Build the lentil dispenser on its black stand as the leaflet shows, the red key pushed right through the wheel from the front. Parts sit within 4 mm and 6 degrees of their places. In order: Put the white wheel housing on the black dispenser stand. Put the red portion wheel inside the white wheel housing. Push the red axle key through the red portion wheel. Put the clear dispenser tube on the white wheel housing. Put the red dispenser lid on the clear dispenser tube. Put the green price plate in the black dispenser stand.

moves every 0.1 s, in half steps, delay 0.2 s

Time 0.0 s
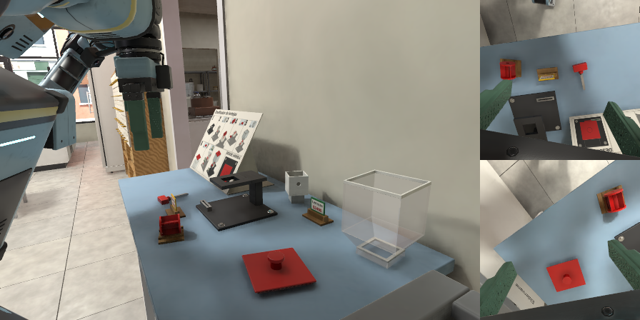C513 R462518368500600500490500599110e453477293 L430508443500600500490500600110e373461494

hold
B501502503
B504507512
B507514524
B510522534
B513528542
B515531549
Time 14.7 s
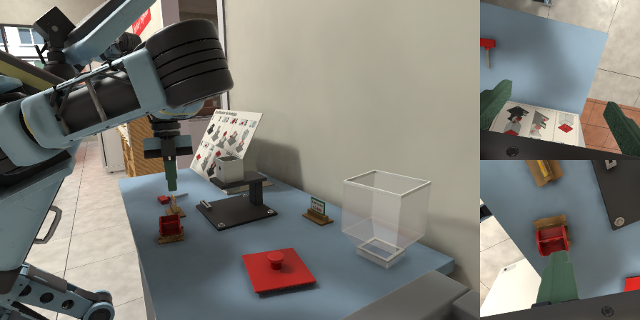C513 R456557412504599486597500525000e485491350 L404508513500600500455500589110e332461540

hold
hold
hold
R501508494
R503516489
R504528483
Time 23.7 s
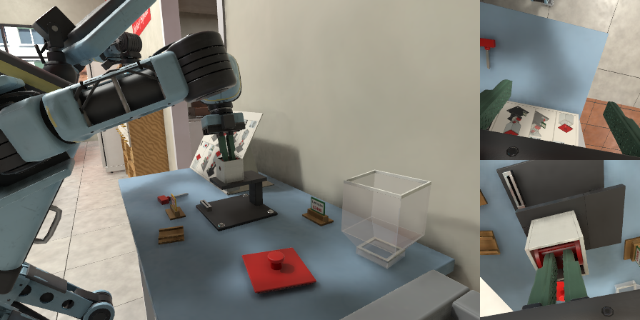C513 R491545438513596476589500546009e485489374 L405508513500600500455500589110e333461540

R500470500500500500503
R501482502500500500496
hold
hold
hold
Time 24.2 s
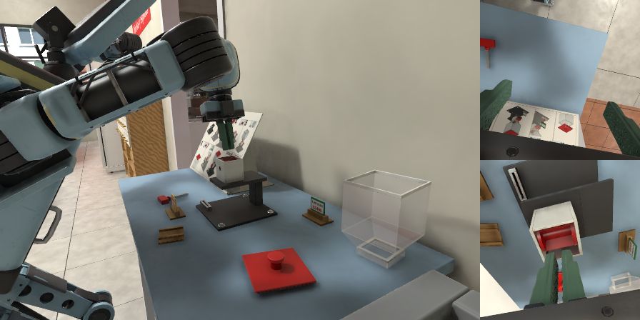C513 R491537438513596476589500546007e483484374 L404508513500600500455500589110e332461540

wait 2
R491500501500494500500
R478500507501486502540
R462500514501476502540
R444500521501464502540
R426500525503452501540
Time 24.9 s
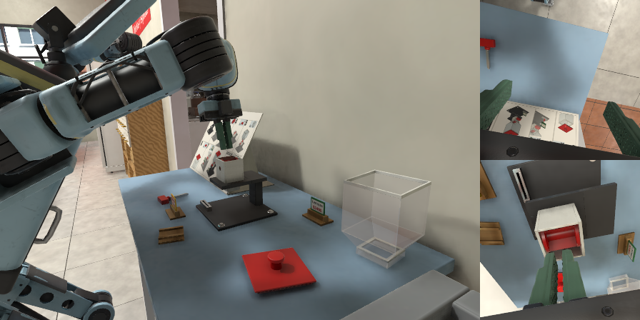C513 R489536439514596477587500550015e483484374 L405508513500600500455500589110e333461540

R410500530504442502500
R402506533503436505500e491492531
R402514535501434506500
R407526532500434504500
R413542531500432504500
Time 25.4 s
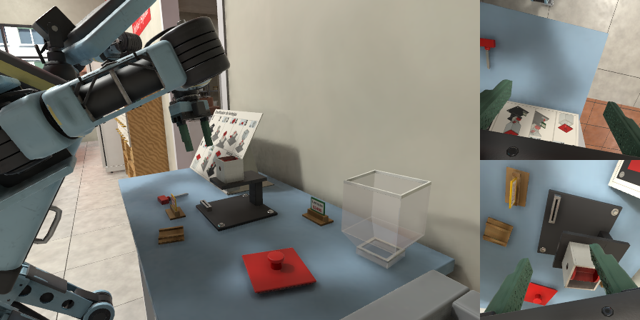C513 R471537445520597486559499581069e482482380 L404508513500600500455500589110e332461540

R419558529501432506500
R424570526501434506500
R431576522500436504500e495538545
R436574521499438506500
R445564518499448506500
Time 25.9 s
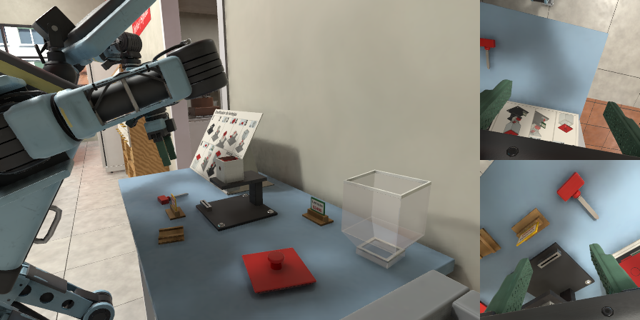C513 R446548454521598500498500600069e481489393 L404508513500600500455500589110e333461540

R456552513499458503500
R470536509501472502500
R482522504501484502500
R492510503500492500500
hold
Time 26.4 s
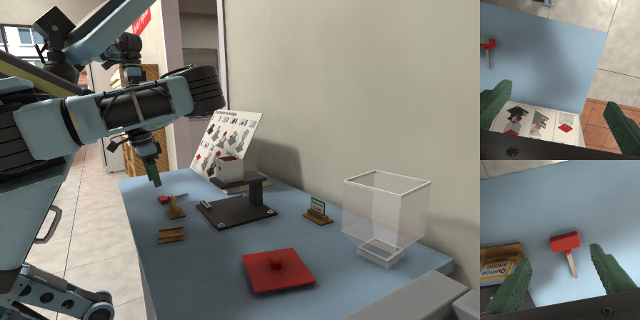C513 R431566459515598509449500586069e479499403 L404508513500600500455500589110e333461540

R500500500
hold
R500500500
R505508504
R511520507
R518536510
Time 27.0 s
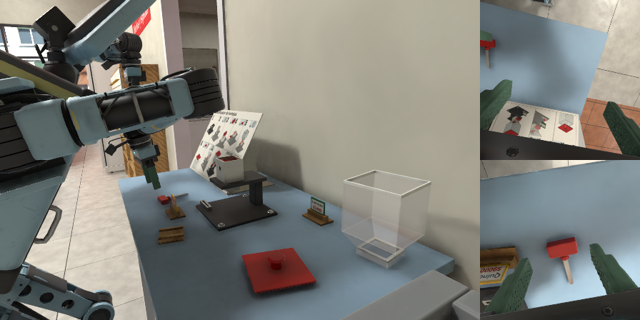C513 R430567459515598509446500584069e479499404 L404508513500600500455500589110e333461540

R523546514
R518550510
R509544506
R502532503
R501520502
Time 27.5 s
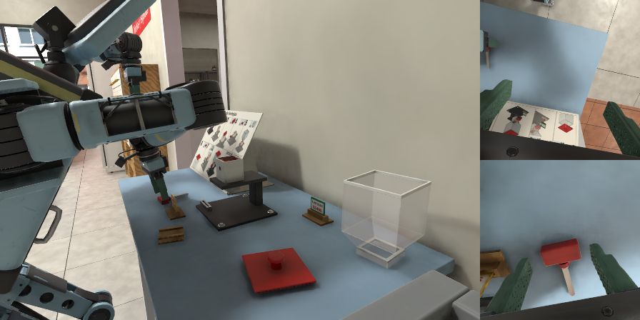C513 R434577462515598509446500584069e479506404 L405508513500600500455500589110e332461540

hold
R500502500
hold
hold
R500500500500500500460
R500500500500500500460
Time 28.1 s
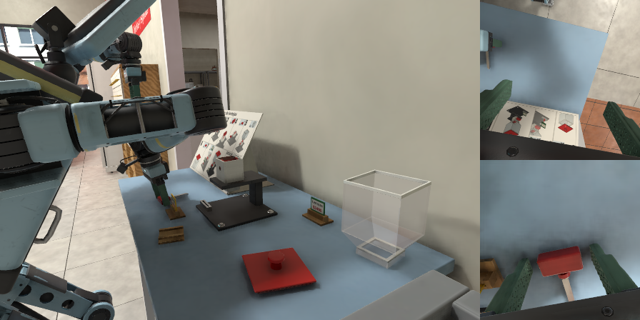C513 R435582462515598509446500584069e479509405 L404508513500600500455500589110e332461540

R500500500500500500460
R500500500500500500460
R500500500500500500490
R500500500500500500490
R500498500500500500490
R500494500
R500486500
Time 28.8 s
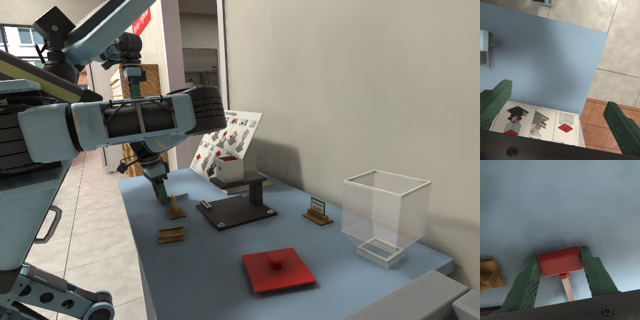C513 R435582462515598509446500584047e479509405 L404508513500600500455500589110e332461540

R502476499
R506466499
R512454497
R522444493
R534438490500502500500e510458463 Le500500500
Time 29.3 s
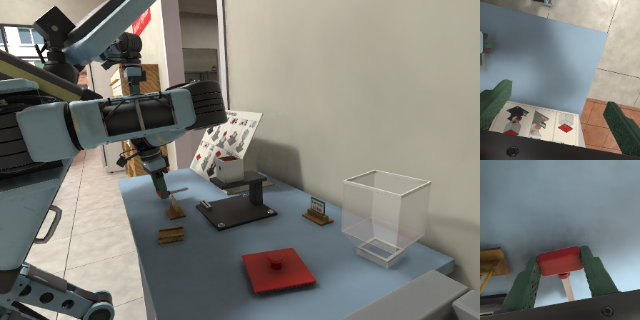C513 R435577462515598509446500584047e480506404 L404508513500600500455500589110e332461540

R549430488
R560424486498504501500
R567422482498504501500
R568424481500504500500
R569428478
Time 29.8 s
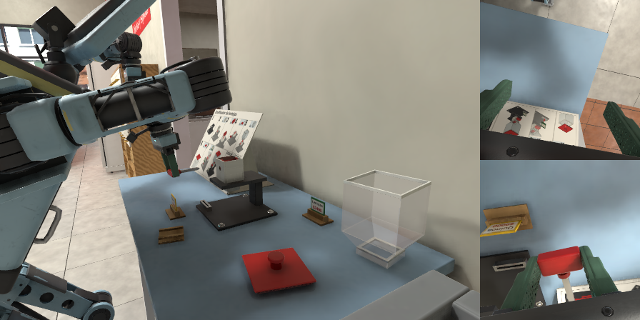C513 R446559459515599509447500585047e483496392 L404508513500600500455500589110e332461540

R568436469499504498500
R565450457e505482433
R563464446500504500500e504488424
R551478435500504500500e503498422
R534490427e501502422
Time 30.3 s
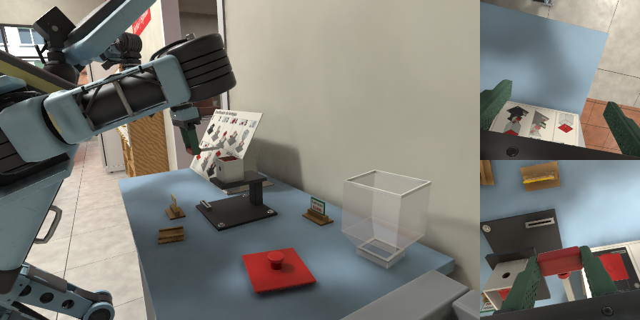C513 R465541451515598508450500587047e485489375 L404509513500600500455500589110e332461540

R510496425499504498500
R484498430
R467500440498504501500
R457500454
R461500468500502500500
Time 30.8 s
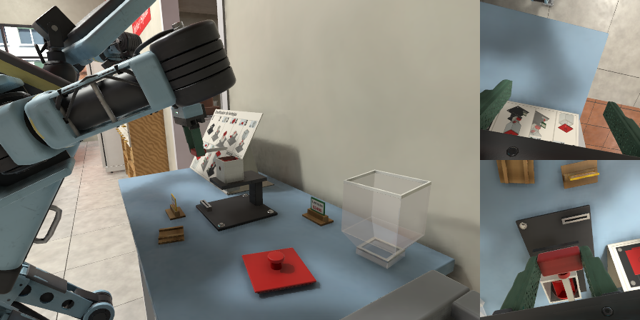C513 R470538430516598508453500588047e485489354 L405508513500600500455500589110e332461540

R470500479
R483500487
hold
hold
hold
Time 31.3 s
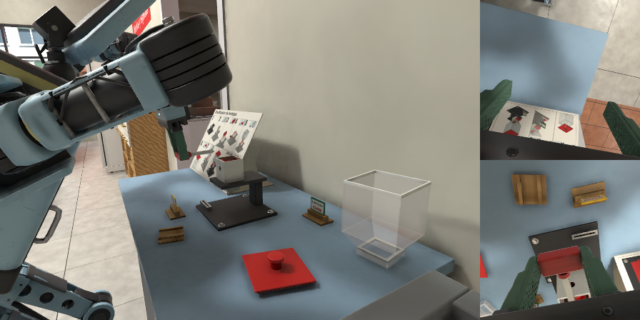C513 R462538423516598508454500589047e484489348 L404508513500600500455500589110e332461540

R498508501
R498518501
R501534502e504512502
R503546501e504516502
R507544503
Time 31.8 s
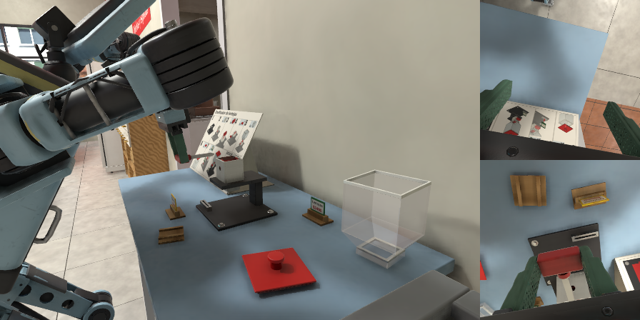C513 R462540424516598508454500589047e484490349 L404508513500600500455500589110e332461540

R511536507
R519522512
R525510513
R528502515
R531500516
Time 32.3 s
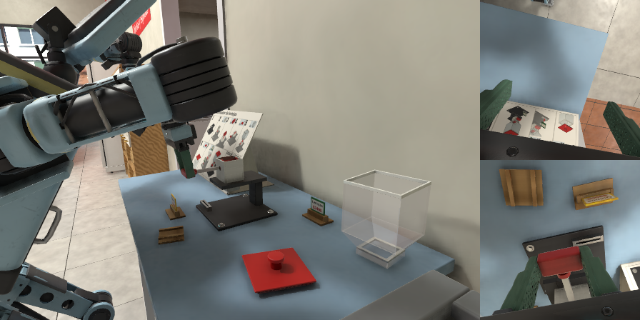C513 R465550425516598508454500589047e486495350 L404508513500600500455500589110e332461540

R530500514
R528500515
R528498515
R526498515
R521500511
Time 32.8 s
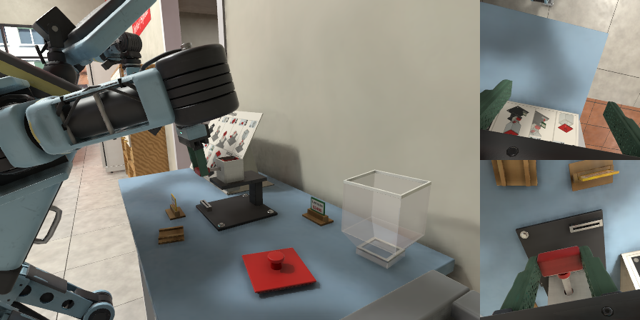C513 R474550430516598508454500589047e486497351 L404508513500600500455500589110e332461540

R513500506
hold
R501500502
hold
hold
R503498501
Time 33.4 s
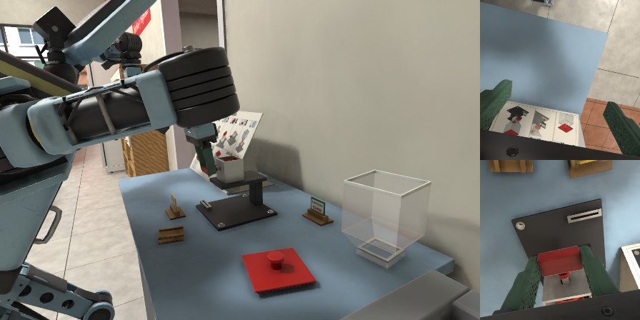C513 R477550432516598508454500589047e487497352 L404508513500600500455500589110e332461540

R504498502
R507498503e498492501
R509500504
R509498504
hold
hold
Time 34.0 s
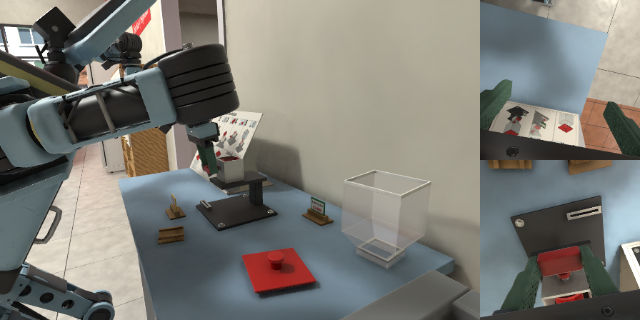C513 R479550432516598508454500589047e487496353 L404508513500600500455500589110e333461540

R500500500
hold
hold
R500500500500500500515
hold
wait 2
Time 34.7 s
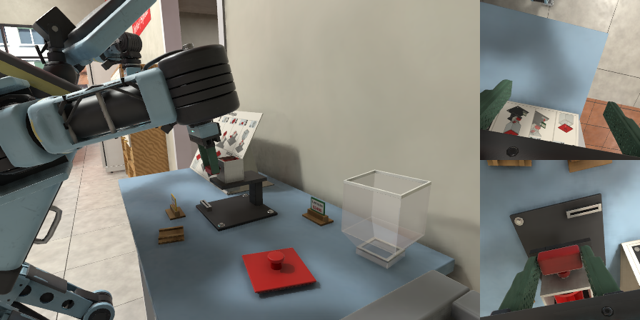C513 R480550433516598508454500589056e487497353 L404508513500600500455500589110e332461540

R500494500
R497484499
R494468499
R492452495
R492450495
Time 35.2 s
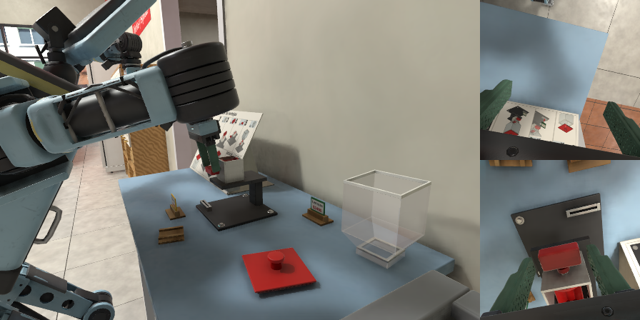C513 R479547432516598508454500589062e487496353 L405508513500600500455500589110e333461540

R495462496
R497478499
hold
hold
R500500500
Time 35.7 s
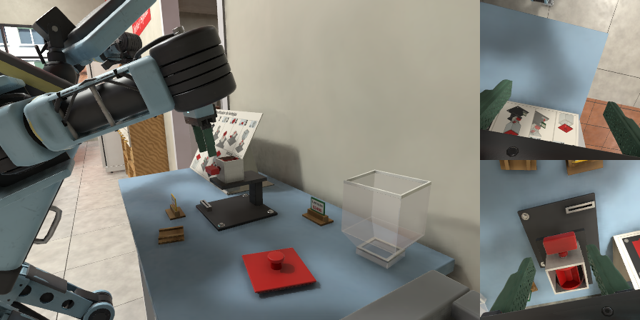C513 R478537432516598508454500589062e485491352 L404508513500600500455500589110e332461540

hold
R497504499500500500466
R493510497
R486520492
R478534488
R478542488e501510494
R486542492
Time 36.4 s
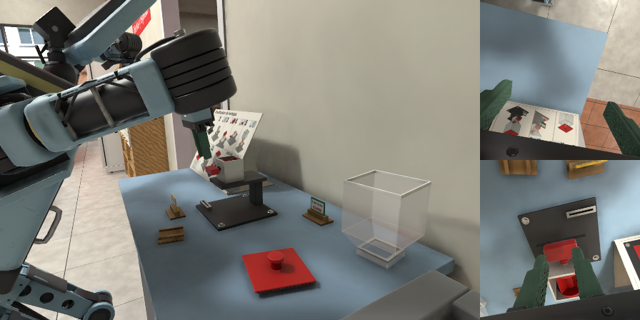C513 R475541431516598508454500589028e485492352 L404508513500600500455500589110e332461540

R495534496
R504526502
R510514505
R511506507
R510502505
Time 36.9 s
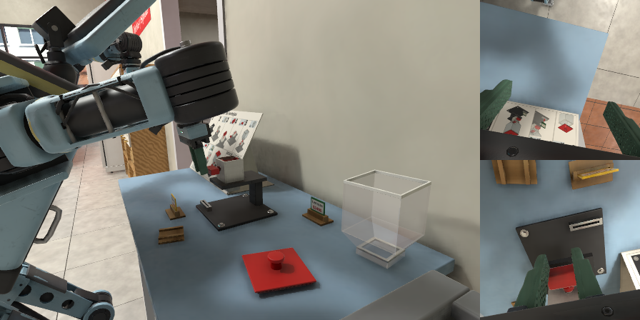C513 R474550430516598508454500589028e486496351 L405509513500600500455500589110e332461540

R507500503
hold
hold
R500496500500500500506
R496492498
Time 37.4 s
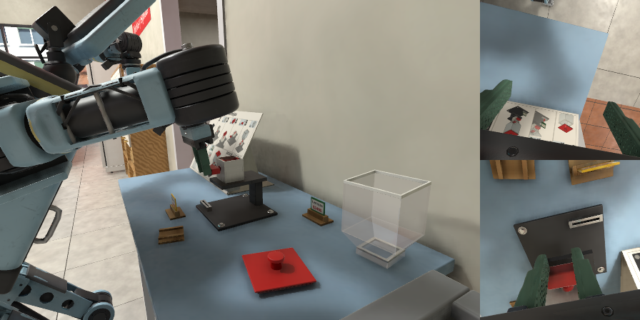C513 R475551430515598508454500589028e487497352 L404508513500600500455500589110e332461540

R493480497
R492470495
R494462499
R497460499
R500466500
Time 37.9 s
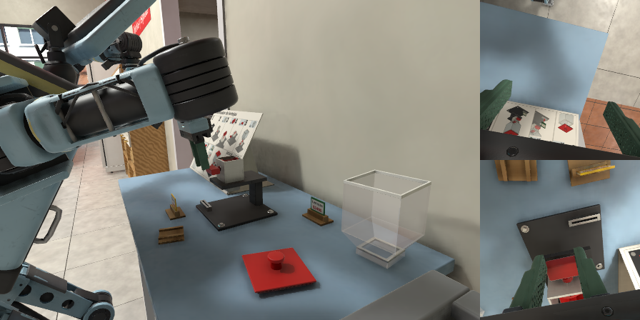C513 R474545430515598508454500589034e486495351 L404508513500600500455500589110e332461540

R500478500
hold
hold
hold
R510498494500504500500
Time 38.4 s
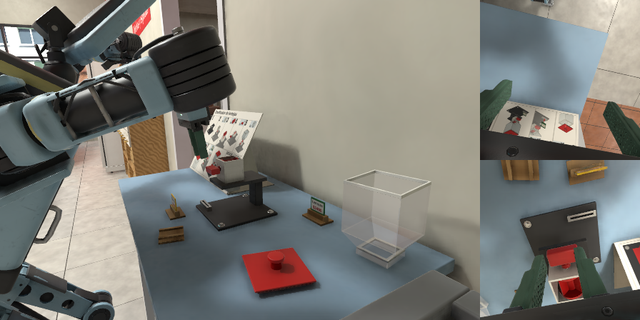C513 R474539430515599508454500589034e485491351 L404508513500600500455500589110e332461540

R520496487500510500500e497498483
R536494478499518503500e493494474
R550494467499526503500
R570492454498536504500
R584490445499544506500
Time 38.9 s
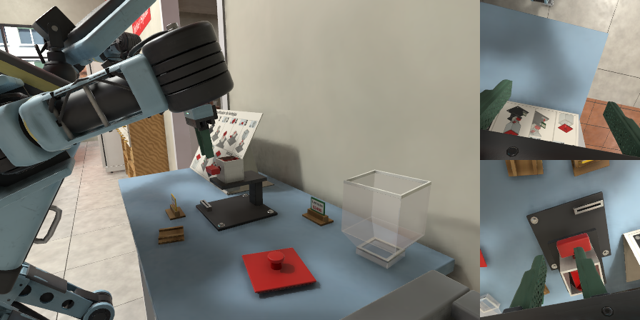C513 R478538427515599506461500592034e484491348 L404509513500600500455500589110e332461540

R592490440499548506500
R596492438499550506500
R597494437499552506500e490502473
R597498437500552504500
R597498437500550504500
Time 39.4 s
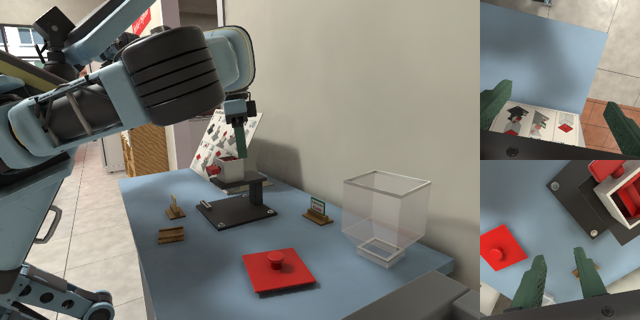C513 R501536412511599500502500600034e482494337 L404508513500600500455500589110e332461540

R597500437500550504500
R597500440502550503500
R597502440502550503500
R595502441502548503500
R589500447502546503500
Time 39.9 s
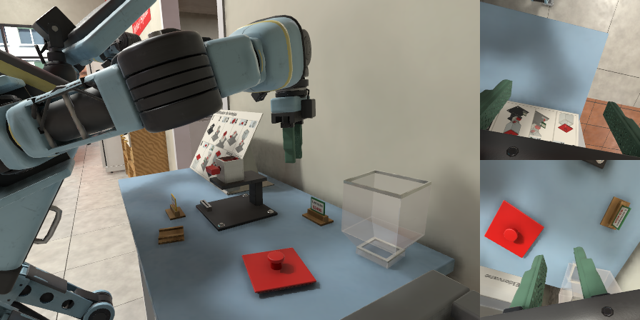C513 R531535393503600498553500585034e481496334 L404508513500600500455500589110e332461540

R576500455503540501500
R559500466502530499500
R542498476502520499500
R528498487500512500500
R514500496499506498500
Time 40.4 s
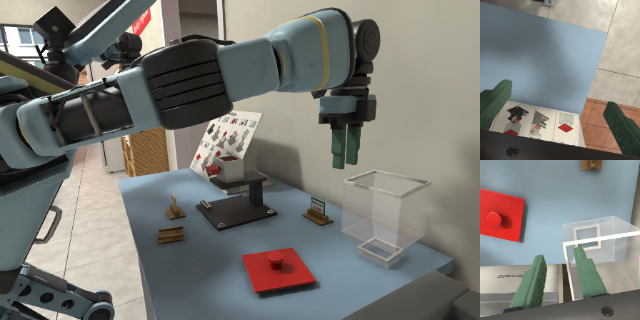C513 R551535379500600500580500560034e485497343 L405508513500600500455500589110e332461540

hold
hold
hold
R502506499
R504516495
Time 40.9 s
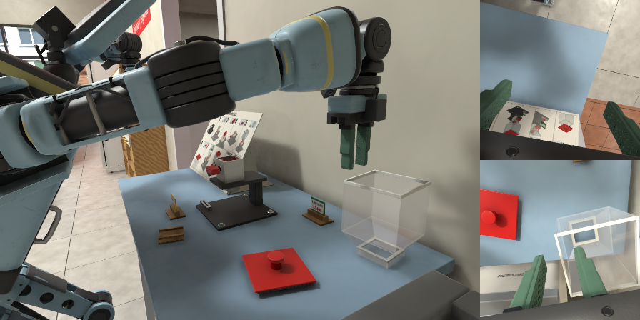C513 R553535378500600500582500557034e485497346 L404508513500600500455500589110e332461540

R505528490502500499500
R505538490e498512485
R505540492e498508489
R502540496e499514491
R500538500
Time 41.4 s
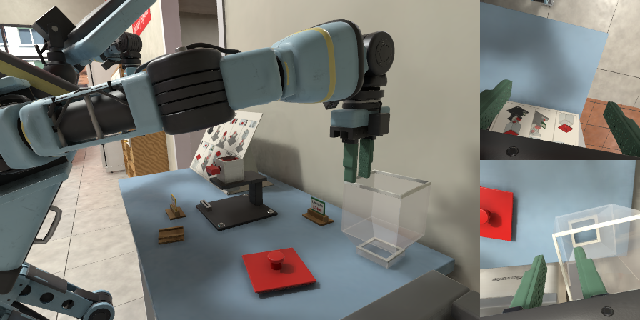C513 R554542376501600500583499557034e485499344 L405508513500600500455500589110e333461540

R500534500
R500524500
R499516498
R500508500
hold
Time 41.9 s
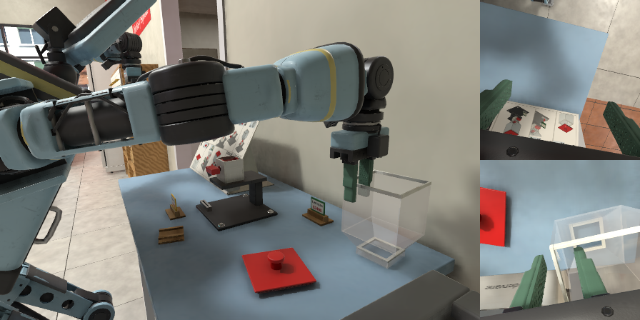C513 R555551376501600500582499557034e485503342 L404508513500600500455500589110e332461540

hold
hold
R500500500500500500466
hold
hold
hold
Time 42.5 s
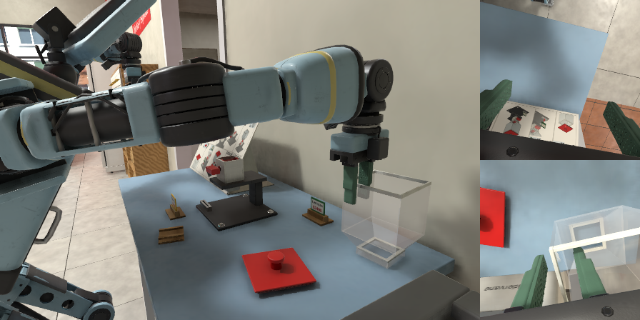C513 R555552376501600500582499557025e485503342 L404508513500600500455500589110e332461540

hold
hold
R500496500
R500492500
R500484500
R500476500
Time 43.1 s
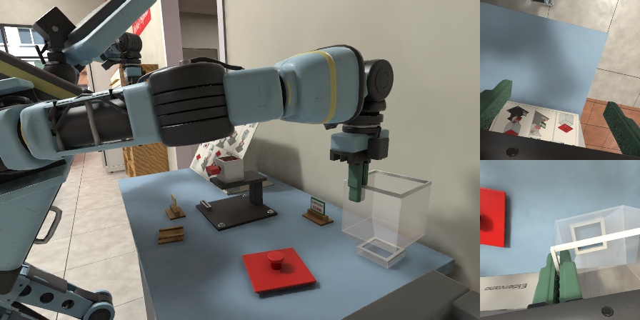C513 R555551376500600500582500557003e485503342 L405508513500600500455500589110e332461540

R496464505
R487452510
R477444519
R466438528500502500500
R455434538
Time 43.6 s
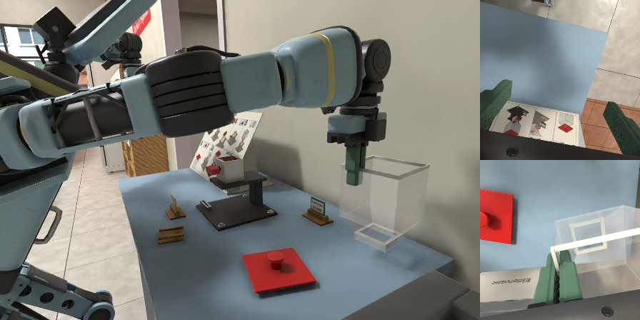C513 R553542378500600500583500557003e485500343 L405508513500600500455500589110e332461540

R446432546502502499500
R439430550500504500500
R436428552500504500500
R435430555500504500500
R435434555e491462513
